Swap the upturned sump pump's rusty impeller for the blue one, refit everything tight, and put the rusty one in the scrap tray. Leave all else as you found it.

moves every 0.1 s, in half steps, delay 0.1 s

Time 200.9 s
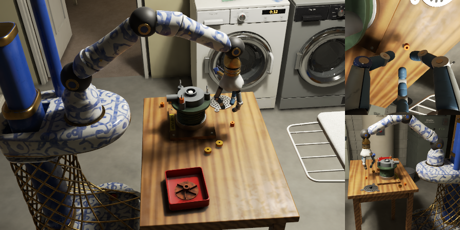C537 R548722550499600500600501508033t500475647i521512646m478512647e472626543

R510558504499502497500
R503538502
R500518500
hold
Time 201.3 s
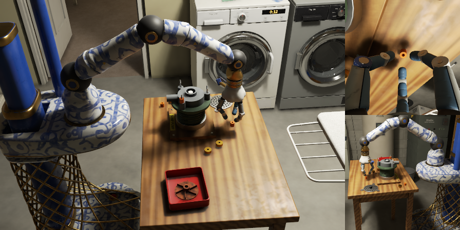C537 R550733551500600500600500506033t500475647i521512646m478512647e477634544

hold
hold
R502510501t500506500i496498501m505498500
R503522499
R503530499t500506500i496498500m505497500
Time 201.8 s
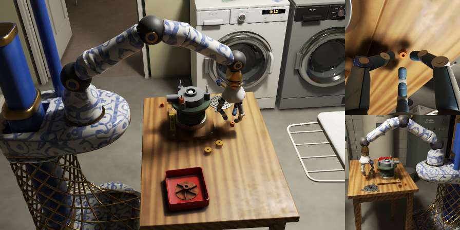C537 R550734551500600500600500506032t500476647i521512646m479512647e477634544

R502530501t500506500i495497500m505497500
R500524500t500506500i495497500m505497500
R498516499t500506500i495497500m505497500
R500506500t500506500i495497500m505497500
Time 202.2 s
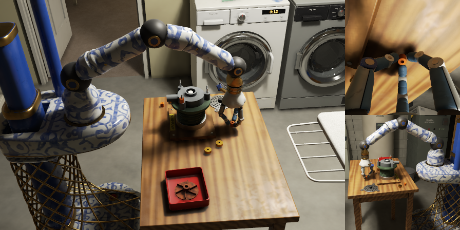C537 R550741551500600500600500506018t500484647i515509647m485509647e479638544

Rt500504500i499499500m503498500
Rt500506497i492495496m508496496
Rt500511493i484491490m515492490
Rt500515491i479488486m520489486
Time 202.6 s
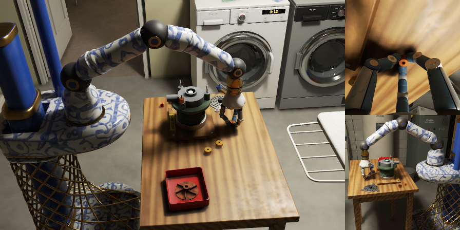C537 R550741551500600500600500506012t500488648i514508648m488507648e480638544

Rm518489488
Rm518490489
Rm518491489
hold
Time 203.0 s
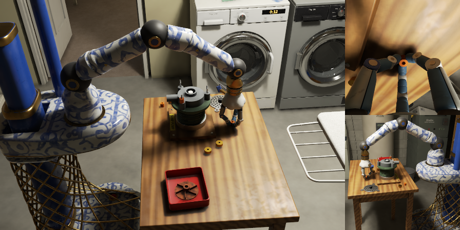C537 R550741551500600500600500506010t500489646i513507647m489506646e480638544

R500496500
R498482499
R498462499
R497434501500498500500
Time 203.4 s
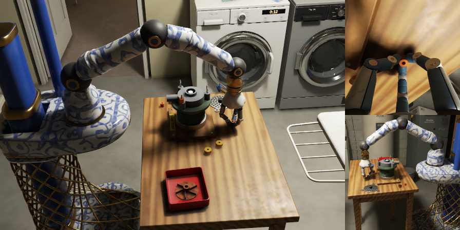C537 R550740551500600500600500506010t500489646i513507647m489506646e479637544

R493412503500496500500
R485400502500494500500
R479398503500494500500
R470400507500494500500
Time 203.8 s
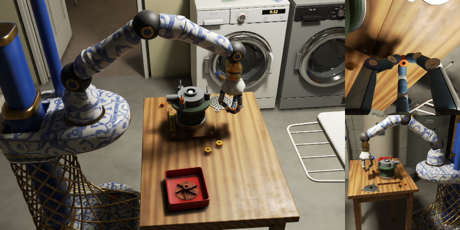C537 R549722551501600500600499509010t500489646i513507647m489506646e473628544

R460404510501494503500
R448410512501494503500
R438420513499494502500t500513492m518492489
R434440515499494502500
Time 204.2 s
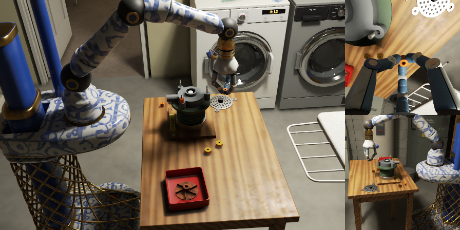C537 R540701553501600500599499513010t500489646i513507647m489506646e461615545

R437460514
R450476511
R464488508
R482496505
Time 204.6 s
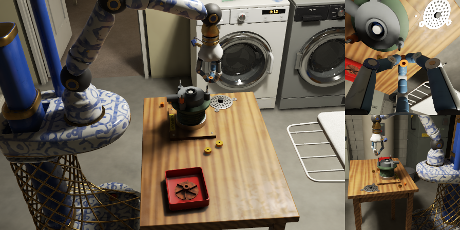C537 R527691556501600500599499516010t500489646i513507647m489506646e449605546

hold
hold
hold
hold
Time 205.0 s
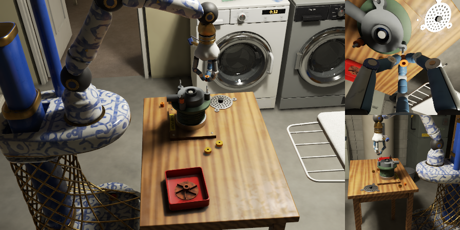C537 R525690556500600500599500516010t500489646i513507647m489506646e447604546

R501504498
R502508497
R501510498
R498510499t500513494m518493489
R498512499
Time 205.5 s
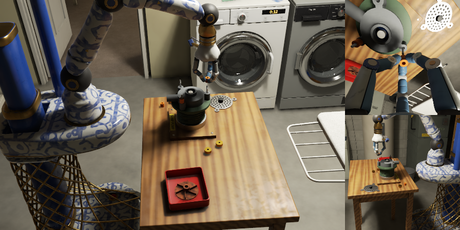C537 R525692556500600500599500516010t500489646i513507647m489506646e448605546

R500512500
R500512500
R500510500
R500510500
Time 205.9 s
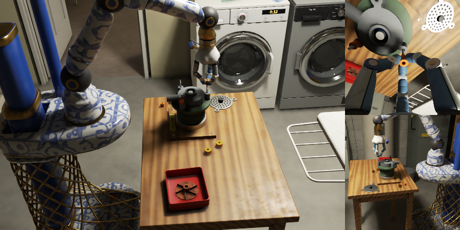C537 R525694556500600500599500516010t500489646i513507647m489507646e448605546

R500510500
R500510500
R500510500
R500510500
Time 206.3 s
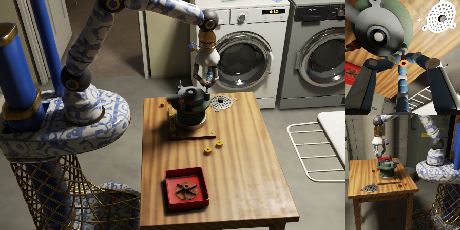C537 R525697556500600500599500516010t500489646i513507647m489507646e449606546

R500512500
R500512500
R500510500
R500510500
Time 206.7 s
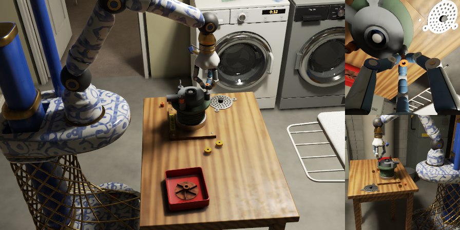C537 R525699556500600500599500516010t500489646i513507647m489507646e450606546

R500510500
R500510500
R500512500
R500512500
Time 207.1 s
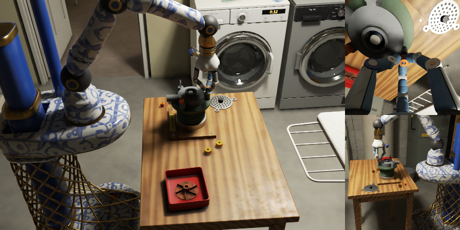C537 R525702556500600500599500516010t500489646i513507647m489507646e451607546

R500510500
R500510500
R500510500
R500500500
